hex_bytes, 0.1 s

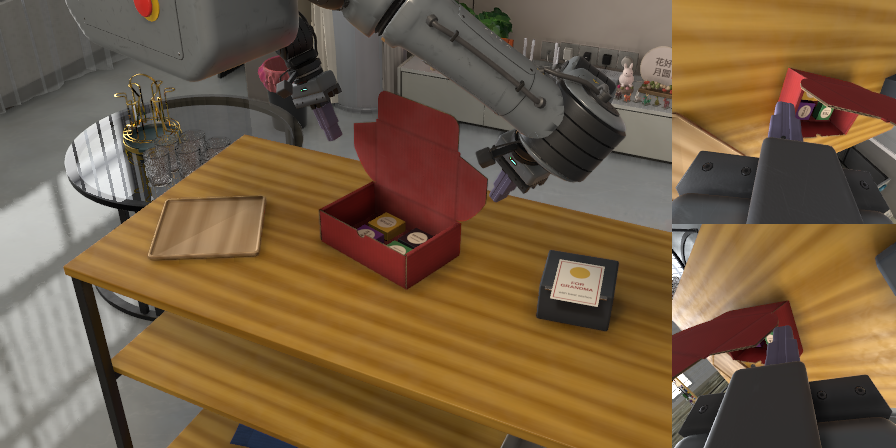R 256 757 1250, -25 88 40, 52 47 -71, 0. L -38 765 1522, 36 91 -23, 69 -42 -58, 0. Base. Camera 933, -2 54 84, 100 4 0

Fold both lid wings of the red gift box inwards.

800800800800800800FF983B80F7F17E67FA7FBFFF800800800
